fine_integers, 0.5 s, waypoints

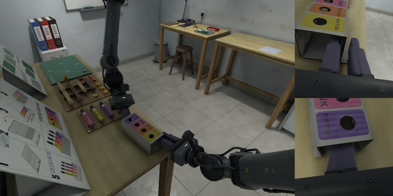R 143 -236 825, 7 76 -64, 96 13 26, 0. L 77 -87 836, 19 -96 -23, -98 -19 -1, 18. Base. Camera 348 253 1332, -42 -69 -58, -85 52 -1
14317,-23623,82544,-15247,-19777,-9883,0,7652,-8743,83586,15331,-12663,12235,1784,0,0,0

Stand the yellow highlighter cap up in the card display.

15681,-29070,85756,-15555,-19512,-9255,3400,9249,-3710,87024,17024,-10668,10865,7186,11,-6,1
